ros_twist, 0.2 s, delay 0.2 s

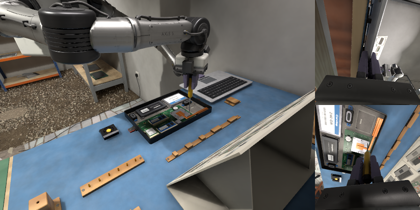R 615 -130 145, 0 0 -100, 98 -22 0, 16. L 639 231 12, 75 -66 0, 0 0 100, 5. Base. Camera 659 -672 406, -26 80 -54, 96 26 -7

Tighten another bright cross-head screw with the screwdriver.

right_twist: {linear: {x: -0.005, y: -0.002, z: -0.003}, angular: {x: 0.00, y: 0.01, z: 2.21}}
right_gripper: {position: 0.000}
left_twist: {linear: {x: 0.000, y: 0.000, z: 0.000}, angular: {x: 0.00, y: 0.00, z: 0.00}}
left_gripper: {position: 0.000}
cmd_vel: {linear: {x: 0.000, y: 0.000}, angular: {z: 0.00}}
